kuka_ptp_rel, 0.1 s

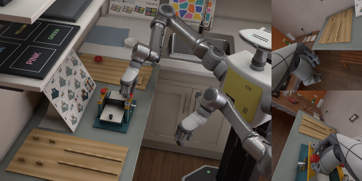R joints 95 103 -99 135 77 -43 39, 534 -362 152, -2 0 -100, 93 37 -2, 21, tips 16 32 134, 26 70 135, 6 69 134, -11 46 60. L joints 83 50 -64 139 62 -101 101, 526 57 183, 0 -1 -100, -100 2 0, 30, tips 15 -28 134, 25 -74 135, 7 -73 135, -11 -74 131. Torso joints 727. Base. Camera 1345 787 1235, -48 -64 -60, -83 56 6

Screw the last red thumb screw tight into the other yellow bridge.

R: PTP_REL {A1 -0.67, A2 -1.85, A3 0.79, A4 1.78, A5 -5.31, A6 -8.12, A7 15.24}
R: GRIP(6.7)
R: SET_index({index_x -0.1, index_y 1.0, index_z 0.6})
L: PTP_REL {A1 -0.03, A2 0.01, A3 -0.01, A4 -0.05, A5 -0.02, A6 0.04, A7 -0.05}
